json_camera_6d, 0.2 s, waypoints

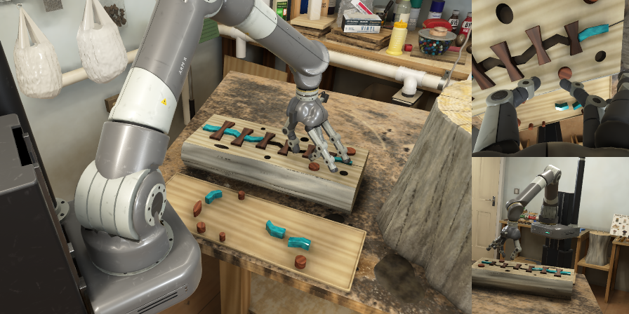R 202 -19 1144, 6 83 56, 69 37 -63, 37, tips 0 -31 176, 30 122 158, 0 29 178, -30 123 159. Base. Camera 794, 0 -82 -57
{"arm": {"position": [0.202, -0.019, 1.144], "rotation": [0.726, -0.419, 0.545, 0.685, 0.374, -0.625], "gripper": 0.037, "thumb": [0.000, -0.031, 0.176], "index": [0.030, 0.122, 0.158], "middle": [0.000, 0.029, 0.178], "ring": [-0.030, 0.123, 0.159]}, "base": [0.000, 0.000, 0.000]}

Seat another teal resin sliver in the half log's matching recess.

{"arm": {"position": [0.181, 0.006, 1.108], "rotation": [0.879, -0.289, 0.380, 0.475, 0.454, -0.754], "gripper": 0.037, "thumb": [0.000, -0.032, 0.176], "index": [0.030, 0.124, 0.157], "middle": [0.000, 0.030, 0.178], "ring": [-0.030, 0.123, 0.158]}, "base": [0.000, 0.000, -0.001]}
